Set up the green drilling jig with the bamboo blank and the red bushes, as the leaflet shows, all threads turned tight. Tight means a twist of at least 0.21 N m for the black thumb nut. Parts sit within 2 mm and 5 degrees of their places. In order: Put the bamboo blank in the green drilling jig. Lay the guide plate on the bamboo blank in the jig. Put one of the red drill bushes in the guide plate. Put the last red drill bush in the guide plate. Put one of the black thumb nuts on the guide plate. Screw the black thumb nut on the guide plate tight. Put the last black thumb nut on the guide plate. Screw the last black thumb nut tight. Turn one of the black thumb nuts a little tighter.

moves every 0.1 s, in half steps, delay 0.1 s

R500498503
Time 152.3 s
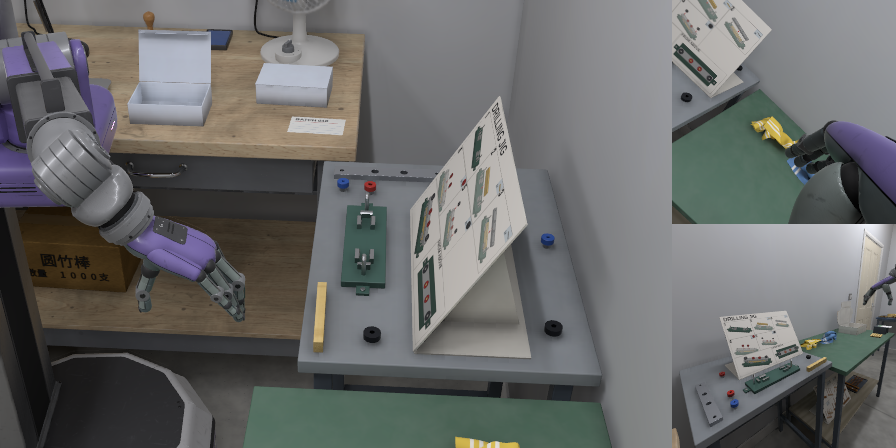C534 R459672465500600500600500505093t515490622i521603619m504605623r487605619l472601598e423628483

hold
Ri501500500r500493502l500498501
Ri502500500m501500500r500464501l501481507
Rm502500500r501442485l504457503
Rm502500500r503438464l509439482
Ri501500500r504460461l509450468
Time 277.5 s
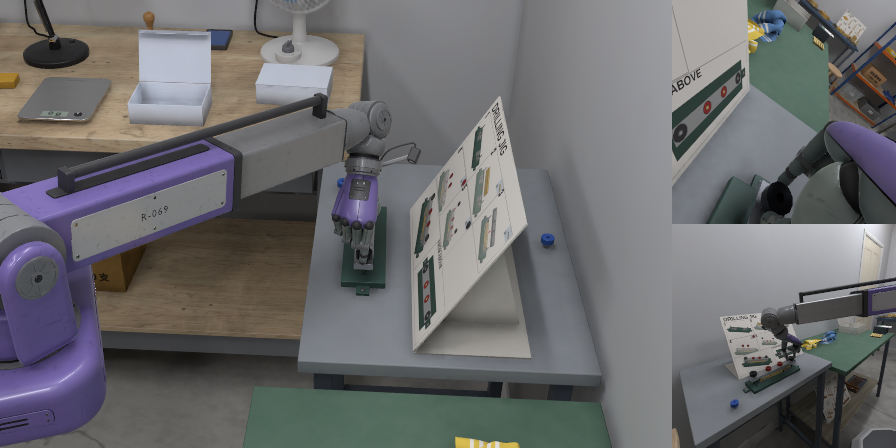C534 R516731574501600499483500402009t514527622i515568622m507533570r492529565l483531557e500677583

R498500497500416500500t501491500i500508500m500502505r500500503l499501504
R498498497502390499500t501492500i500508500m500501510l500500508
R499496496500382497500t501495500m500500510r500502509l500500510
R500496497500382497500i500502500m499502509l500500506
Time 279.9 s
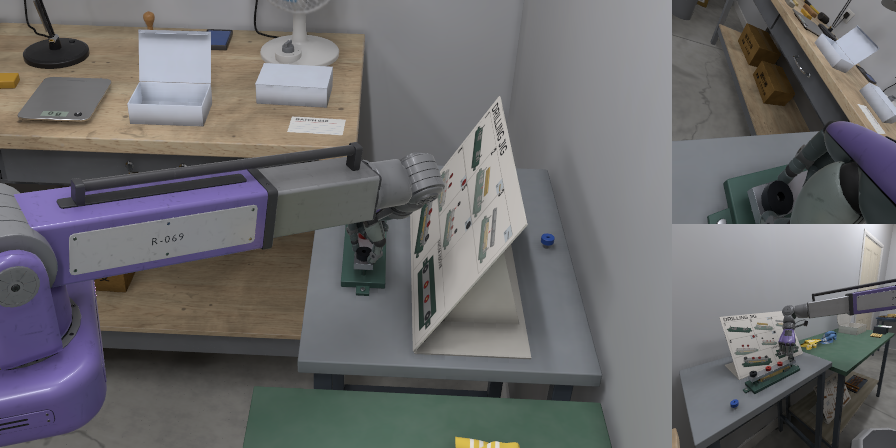C534 R516731574500600500439500579011t515527622i516571623m506536587r491531578l482532570e514677541

hold
hold
Rt500506499i500499500m500500499r500500499
Rt501515496i501490499m500499496r500499496l501499498
Rt499500500i500502500m500500501r500500499l501500501
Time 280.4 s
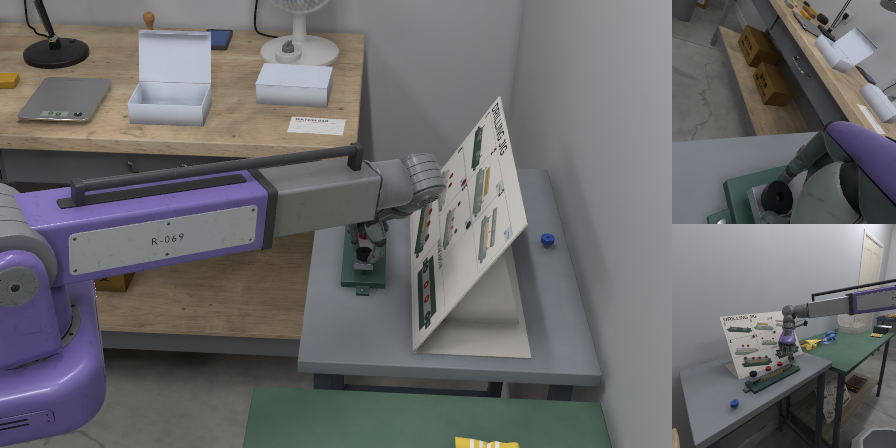C534 R516731574499600500439500579010t515528622i516570623m506536586r491531578l482532570e515677541

Rt499500500m500500501
Rt501510497i501493499m500499500r500500499l500500501
Rt502521493i502481496m500498496r500499496l501499497
Rt503527489i503474493
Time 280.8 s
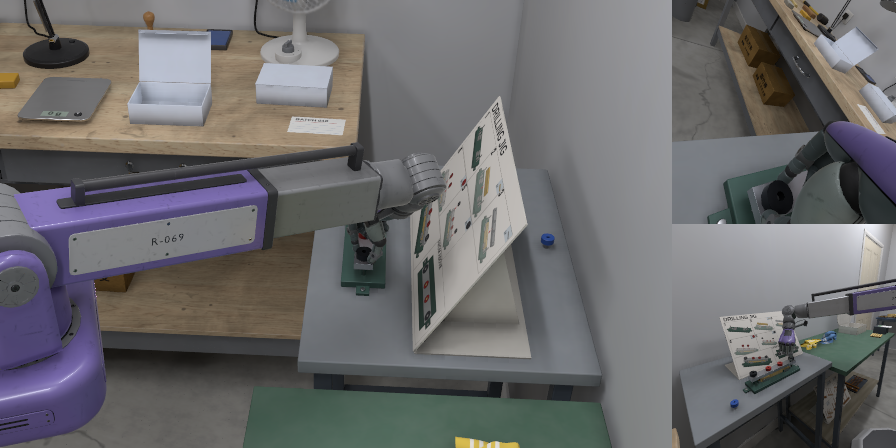C534 R516731573500600500439500579008t515529622i516568622m506535586r491531577l482532569e515677541

R499498498500520500500i503477493m500498496r500499496l502500496
R499498498500562500500t503526489m500498496r500499496l502500496
R498498497500598500500m500499496r500499496l502500496
R498498497502614499500m501499496r500499496l501499496
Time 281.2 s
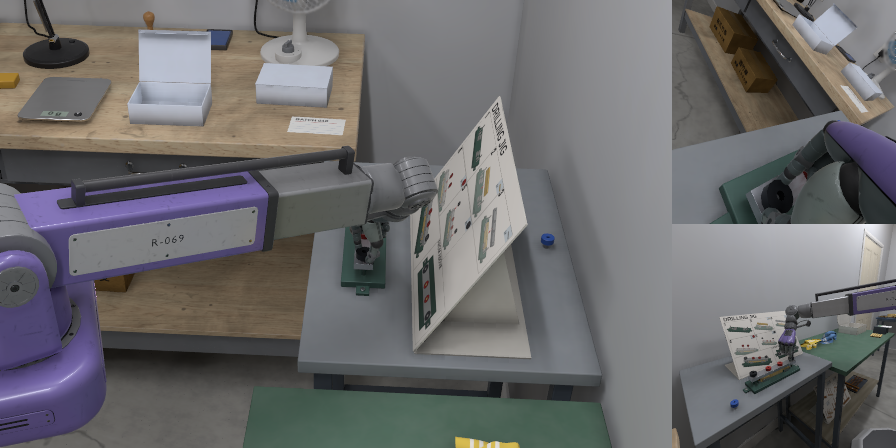C534 R516731573499600499461500592005t515530621i517567622m506533581r491530573l483531564e511677538

R499498498500618497500m501499496r500499496l500499496
R499498498500620497500m500499496r500499496
R499498498500618497500m500499496r500499496l500500497
R499498498500612497500m500499496r500500496
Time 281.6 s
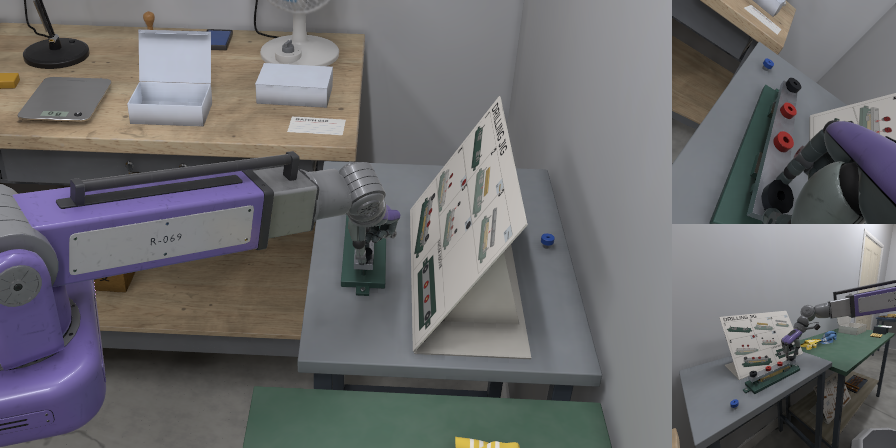C534 R516731573499600500539501592004t514530621i517567622m507532576r492529569l483530559e491677533

R500498500500606497500
R500498500500606497500i502477493m500500497r500500497l501501499
R500498500500604497500
R502496499499574496500t506525489m500501498r500500497
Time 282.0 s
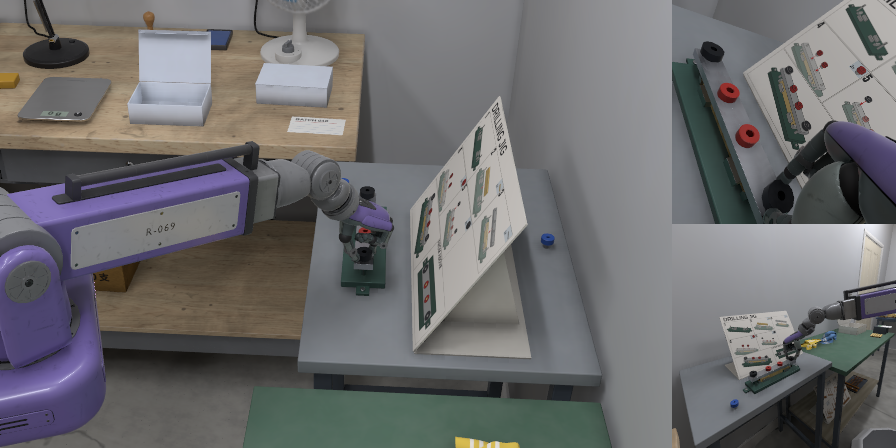C534 R516731573499600501590501543004t513531621i516567622m507531572r492528566l483531557e476676539

hold
hold
hold
R500498497498542501500
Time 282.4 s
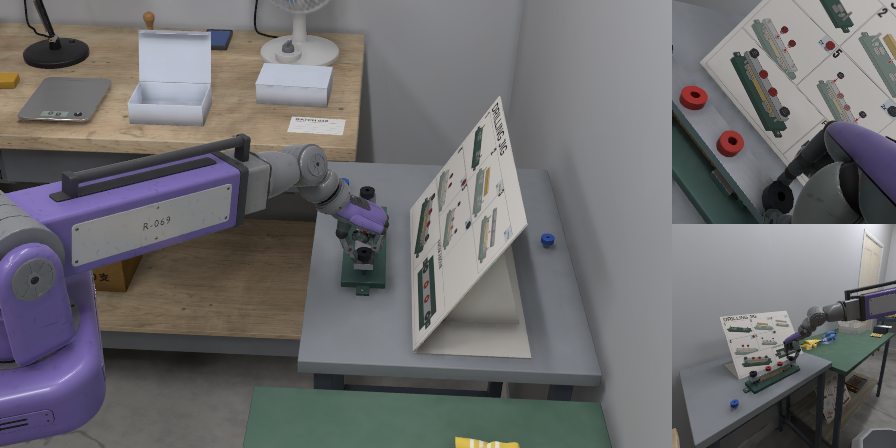C534 R516731574501600501598499521004t513530621i516567622m507532570r492528565l484531556e472677546

R500498497498578501500
R502498499500568500500
R502496496499532498500
Rt509526489m500500499l500500501
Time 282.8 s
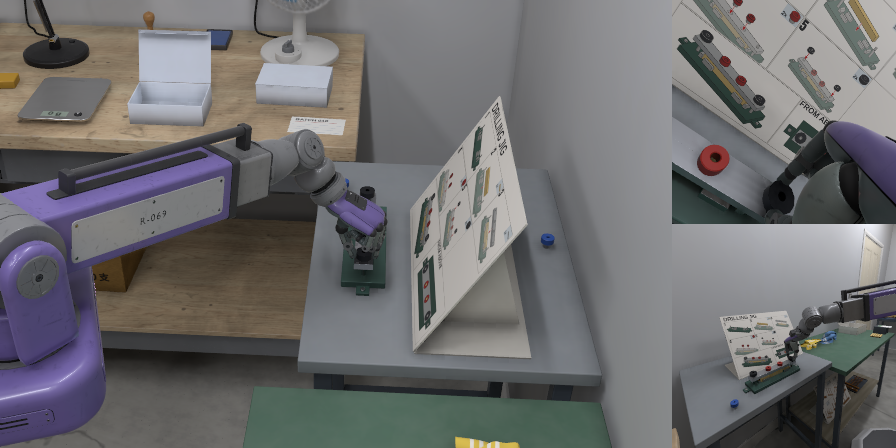C534 R516731574500600501599500484004t512530621i516567622m507532570r492528565l484531556e471677555

hold
hold
R500498497500542500500
R500498497500578500500
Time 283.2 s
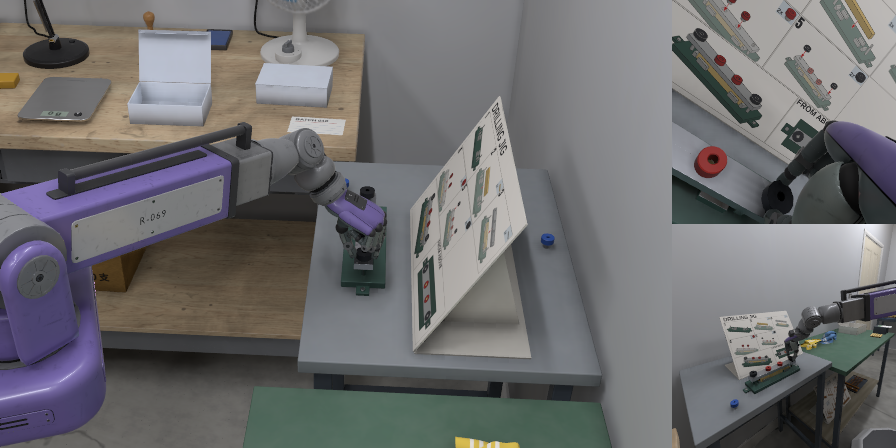C534 R516731573500600500598500481004t513530621i516566622m507532570r492528565l483531556e471677556

R500498497500568500500
R500498497498532501500
Rt512526489i502478494
R499498496
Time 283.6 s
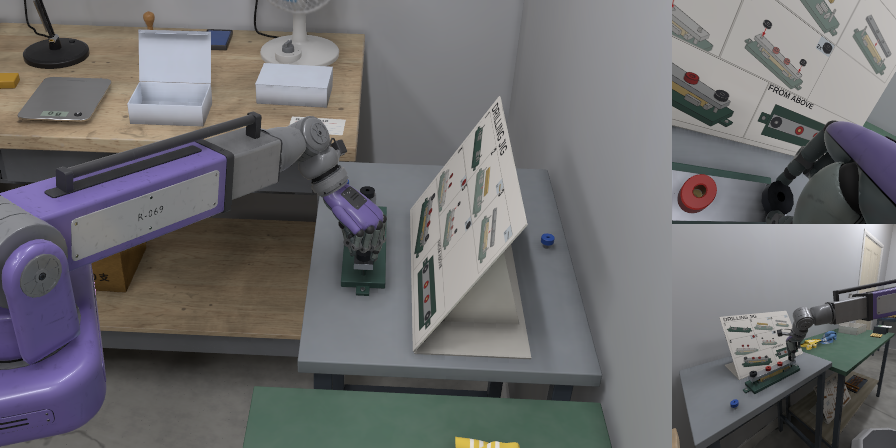C534 R516731574501600501585500447004t510530621i516566622m507532569r492528565l483531556e474677565

hold
R499498496500514500500
R500498497500538500500
R500498497498546501500
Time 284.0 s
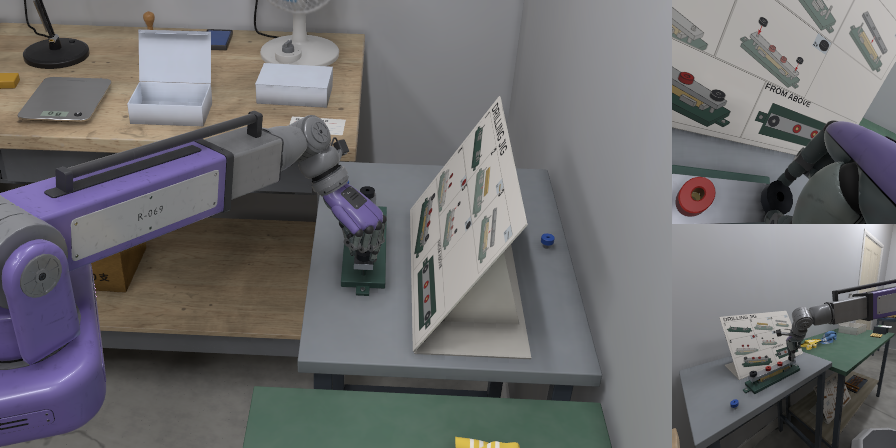C534 R516731573501600500582499442004t512530621i515567623m507532569r492528565l483531556e474677566

R500498497498530501500t512527489i503479494
hold
Rt514527489
R500498497501502502500
hold
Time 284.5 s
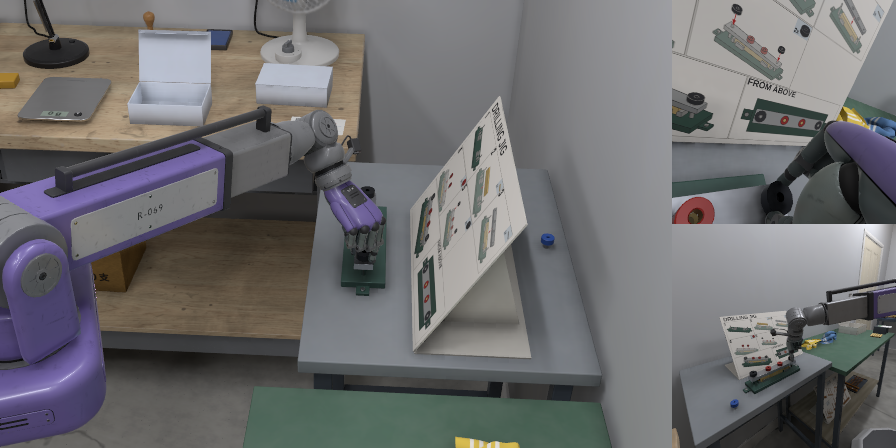C534 R516731573501600500571499430005t511530622i515566622m507532569r492528565l483531556e478677571

hold
Rt512521492i502484496
R499496498t504507498i500495499r500500499
R499494498t500499500i500501500r500500499l501500500
Rr500500499l500500499
R499494498r499500500l499500500
